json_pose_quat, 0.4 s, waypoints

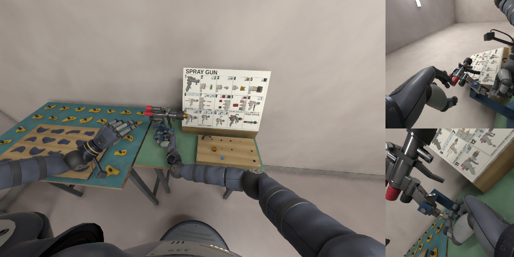R 538 242 871, 39 92 4, 92 -39 0, 0, tips 19 35 107, 20 54 107, 7 45 63, -10 43 56, -22 42 51. L 468 315 988, 89 -38 -25, 4 62 -78, 30, tips 15 -25 125, 24 -70 125, 6 -69 126, -10 -40 66, -21 -40 59. Base. Camera 129 10 1394, 67 8 -74, 12 -99 0
{"right": {"position": [0.538, 0.242, 0.871], "rotation": [0.396, -0.579, -0.382, -0.602], "gripper": 0.000, "thumb": [0.019, 0.035, 0.107], "index": [0.020, 0.054, 0.107], "middle": [0.007, 0.045, 0.063], "ring": [-0.010, 0.043, 0.056], "little": [-0.022, 0.042, 0.051]}, "left": {"position": [0.468, 0.315, 0.988], "rotation": [0.477, -0.209, 0.764, -0.381], "gripper": 0.030, "thumb": [0.015, -0.025, 0.125], "index": [0.024, -0.070, 0.125], "middle": [0.006, -0.069, 0.126], "ring": [-0.010, -0.040, 0.066], "little": [-0.021, -0.040, 0.059]}, "base": [0.000, 0.000, 0.000]}

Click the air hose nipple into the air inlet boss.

{"right": {"position": [0.538, 0.242, 0.872], "rotation": [0.396, -0.579, -0.382, -0.601], "thumb": [0.019, 0.040, 0.104], "index": [0.020, 0.049, 0.105]}, "left": {"position": [0.469, 0.314, 0.988], "gripper": 0.029, "thumb": [0.015, -0.025, 0.124], "ring": [-0.010, -0.040, 0.065]}}
